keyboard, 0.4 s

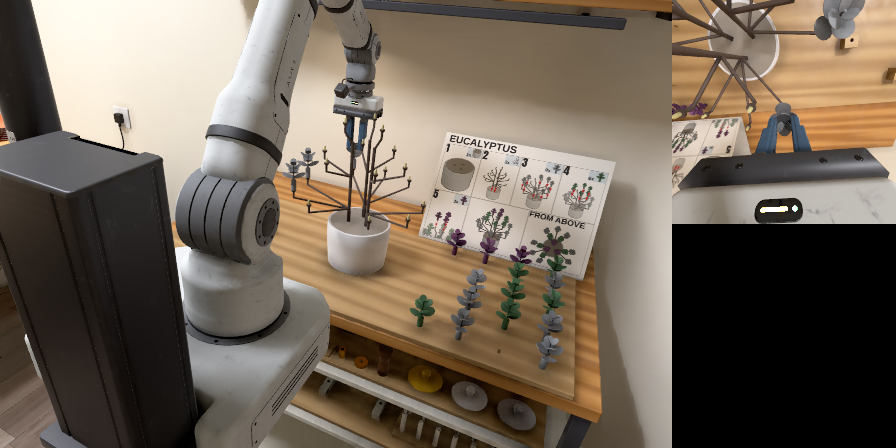R 68 353 1077, 0 100 0, -90 0 43, 19. Base. Camera 1466, 3 48 88, 100 -5 0

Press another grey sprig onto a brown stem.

> d1 s1 k1 z10
